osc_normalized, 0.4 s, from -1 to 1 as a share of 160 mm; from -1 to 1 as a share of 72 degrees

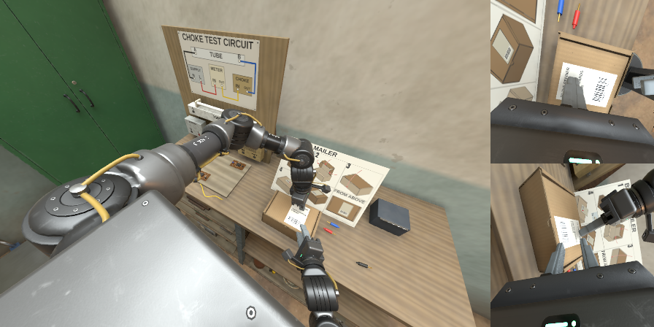R 436 32 125, 78 49 -39, 42 4 91, 30. L 545 72 107, 3 -26 -97, -100 -10 0, 0. Base. Camera 115 50 751, 55 43 -72, 62 -79 0

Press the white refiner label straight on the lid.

[0.048, -0.490, 0.124, -0.001, 0.003, 0.001, 0.01, -0.122, -0.013, -0.090, 0.000, 0.000, 0.000, 1.00, 0.000, 0.000, 0.000]
